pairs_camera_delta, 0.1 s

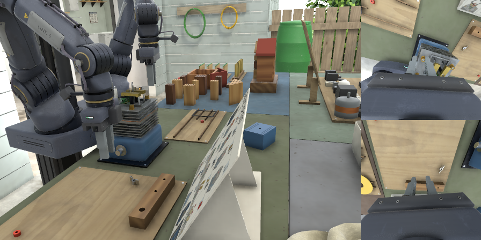R -181 76 725, 5 94 34, 18 -34 92, 25. L -99 -136 1034, 5 94 34, -12 34 -93, 21. Base. Camera 462, -5 -94 -34

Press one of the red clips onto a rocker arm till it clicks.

R: position x=+0 y=+0 z=+0 | L: position x=+32 y=+1 z=+39 rotation rx=-0.2 ry=-8.9 rz=-3.4 | base forward=+0 left=+0 turn_left=+0.0
